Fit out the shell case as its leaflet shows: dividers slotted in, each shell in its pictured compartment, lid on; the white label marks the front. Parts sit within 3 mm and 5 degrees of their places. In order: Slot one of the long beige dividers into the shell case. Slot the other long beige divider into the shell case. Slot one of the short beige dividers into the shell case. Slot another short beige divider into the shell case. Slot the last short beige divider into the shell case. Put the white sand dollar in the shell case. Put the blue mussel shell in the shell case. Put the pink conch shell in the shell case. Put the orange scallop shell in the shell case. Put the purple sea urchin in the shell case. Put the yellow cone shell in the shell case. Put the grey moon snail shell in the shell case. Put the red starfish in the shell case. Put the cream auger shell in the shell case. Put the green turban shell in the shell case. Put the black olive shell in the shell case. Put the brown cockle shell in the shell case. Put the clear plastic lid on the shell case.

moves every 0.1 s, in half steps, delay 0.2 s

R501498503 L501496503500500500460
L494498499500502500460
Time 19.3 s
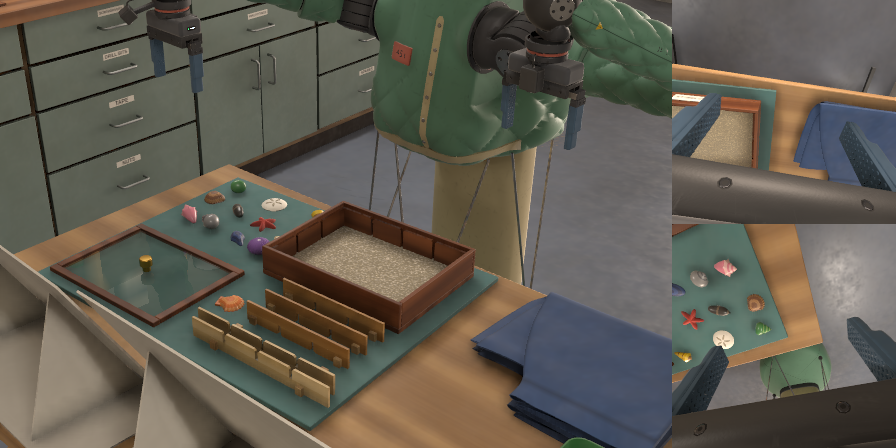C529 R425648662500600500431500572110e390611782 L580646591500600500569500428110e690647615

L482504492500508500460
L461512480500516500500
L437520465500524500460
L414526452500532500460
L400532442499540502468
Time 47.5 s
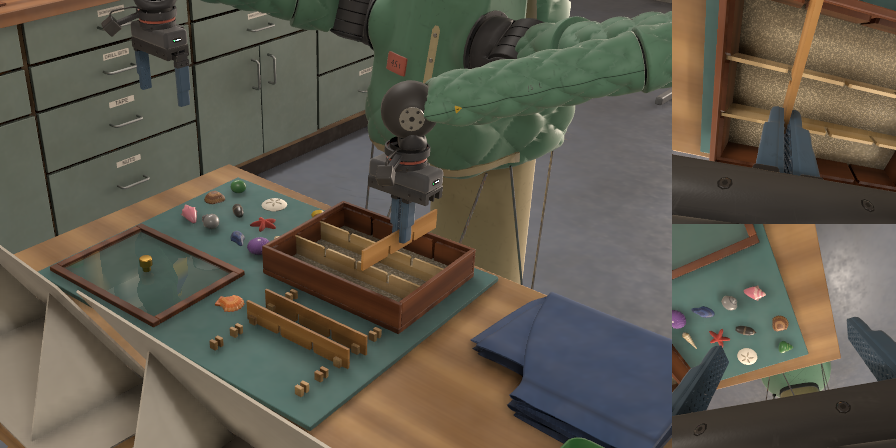C529 R421648644500600500431500572110e386611765 L525683571497600496423500564003e650601584

L501518503
L501514503
L500510504
L503502506
L505498507
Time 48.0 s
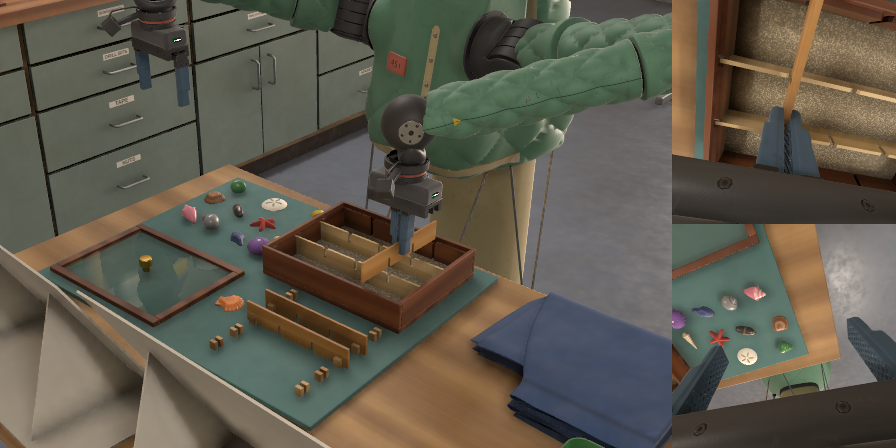C529 R421648644500600500431500572110e386611765 L525688571497600496423500564003e650602583

L503498506503500499500
L501502503504500497500
L499502502505500496500
L499502502
L499504502501500498500
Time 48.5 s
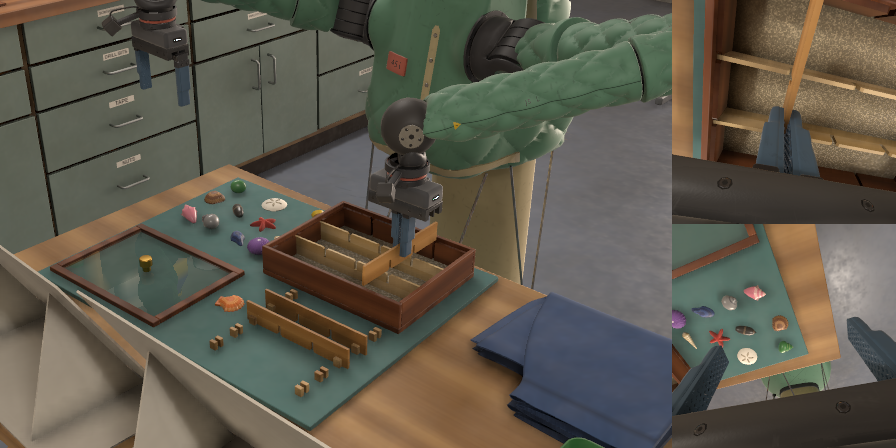C529 R421648644500600500431500572110e386611765 L526689572499600499423500564003e649602583

L500510500501500498500
L500516500
L499524502
L501528503
L501528503e482512488
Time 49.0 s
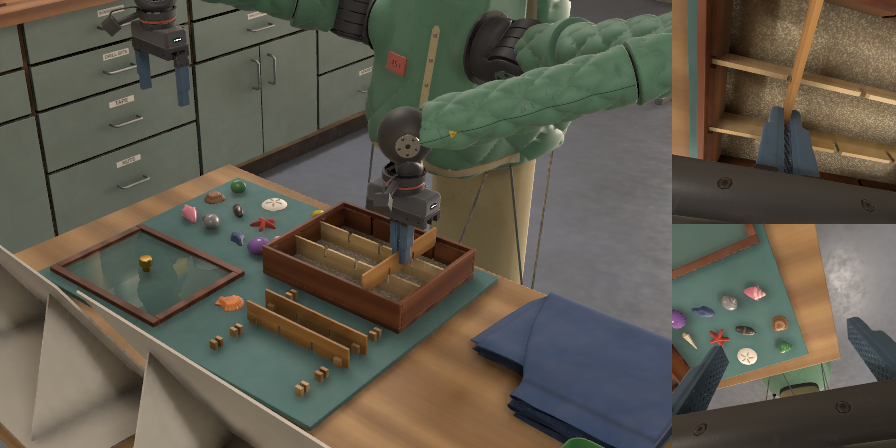C529 R421648644500600500431500572110e386611765 L525693571500600500423500564003e647602582

L501522503
L501514503
hold
hold
hold
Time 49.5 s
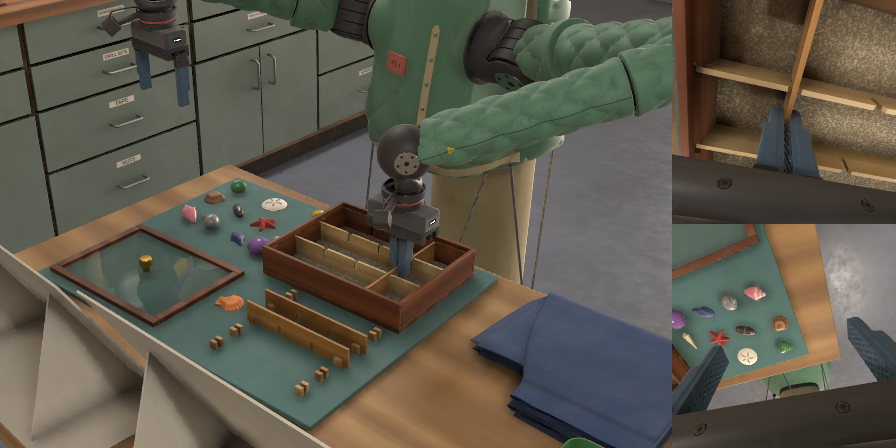C529 R421648644500600500431500572110e386611765 L525699571500600500423500564003e646604581

L501496503500500500513
hold
hold
hold
L501492503
L501480503
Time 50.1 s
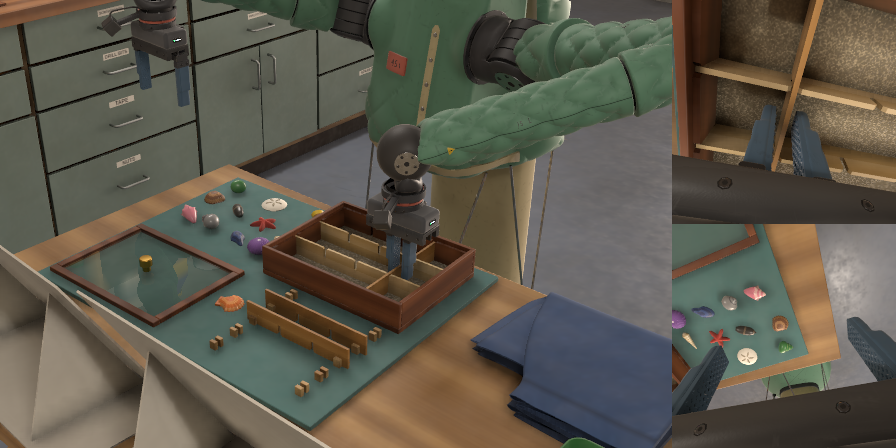C529 R421648644500600500431500572110e386611765 L526699571500600500423500564016e646604581

L497462501500496500500
L491440495500488500500
L480434487500474500500
L468444475500456500500
L455462466500438500506
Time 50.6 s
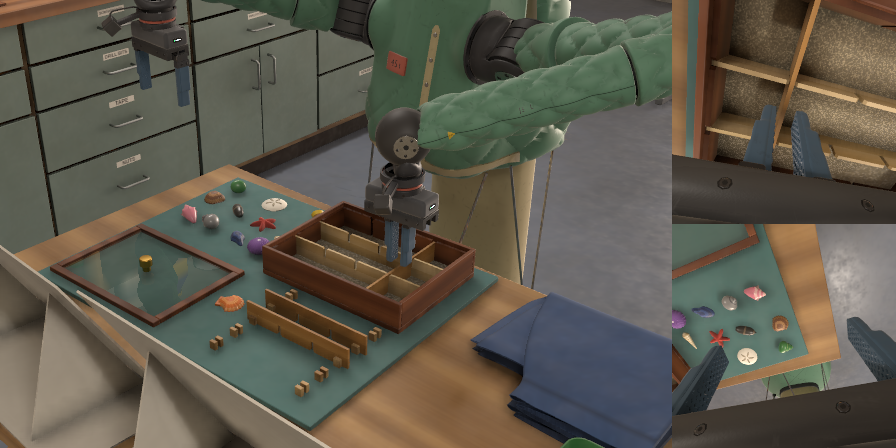C529 R421648644500600500431500572110e386611765 L524689570500600500417500556016e645600582

L446482458501424498500
L441492453501414498500
L438496451498412499500
L440496452497412501500
L439494454497412501500
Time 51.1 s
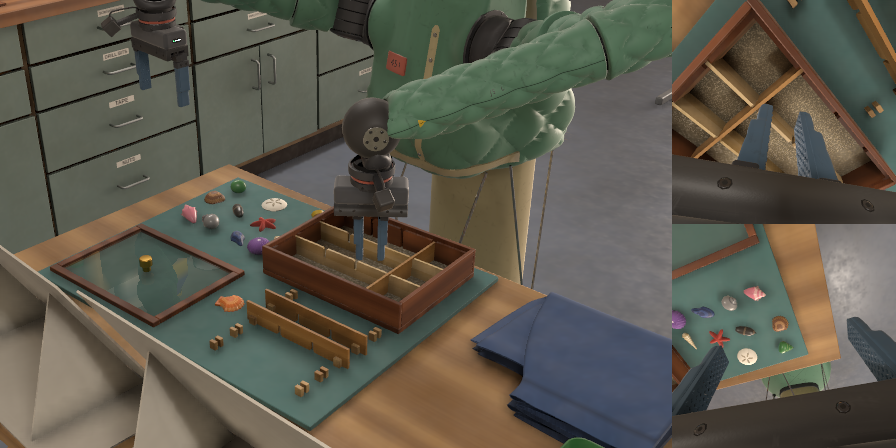C529 R421648644500600500431500572110e386611765 L509684558501600501401501489022e627588581

L442494456499416502500
L450496463500430500500
L466498472500448500500
L476496482497464501500
L487494490497480501500
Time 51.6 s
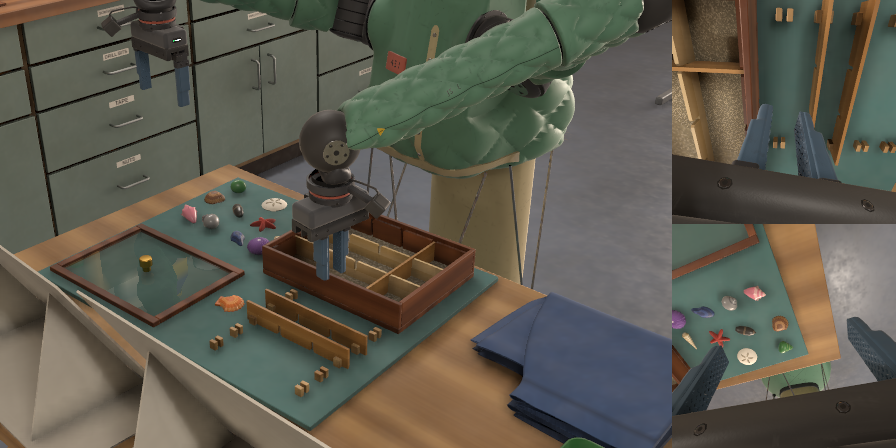C529 R421648644500600500431500572110e386611765 L495684546500600501432501427022e609582582

L497494498500492500500
hold
hold
hold
L495510497
L489524491
